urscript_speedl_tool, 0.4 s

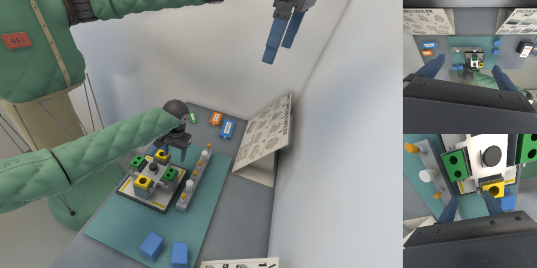R -40 603 509, 0 100 0, -93 0 36, 60. L 173 132 412, 0 100 0, -56 0 -83, 110. Base. Camera 740, 7 68 73, 99 -11 0

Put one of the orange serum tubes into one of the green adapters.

speedl(in_tool([0.012, -0.187, 0.007, 0.00, 0.00, 0.00]), a=5) # right
rq_move(115) # right
speedl(in_tool([0.001, -0.001, 0.001, 0.00, 0.00, 0.00]), a=5) # left
rq_move(0) # left
set_base([0.000, 0.000, 0.000])
